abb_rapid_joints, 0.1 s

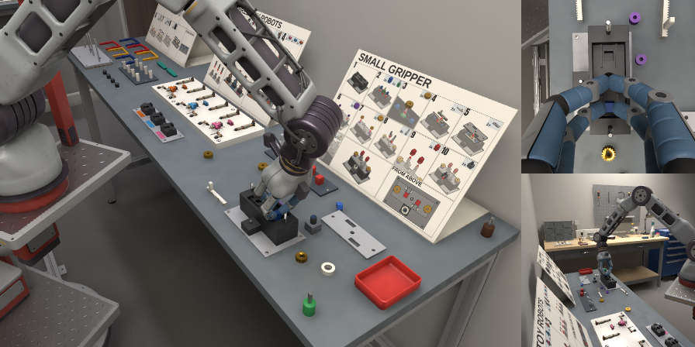R joints -11 43 95 19 62 -59, 767 168 70, -36 23 -91, 53 85 0, 0, tips 18 -4 146, 18 7 146, -18 12 147, -18 -10 147. Torso joints 439. Camera 1029 -472 619, -34 75 -56, 91 41 0
MoveAbsJ [-10.7,43.1,95.2,19.1,61.9,-59.1], vmax, fine, tool0;
g_MoveTo 0.0;
Set_thumb [18.4,-4.5,145.9];
Set_index [18.4,6.8,145.8];
Set_middle [-18.4,12.4,146.9];
Set_ring [-18.4,-10.4,147.2];
Set_torso [439.3];

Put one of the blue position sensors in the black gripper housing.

Set_thumb [18.4,-2.5,143.9];
Set_index [18.4,1.3,142.8];
Set_middle [-18.4,2.9,142.9];
Set_ring [-18.4,-0.4,142.7];
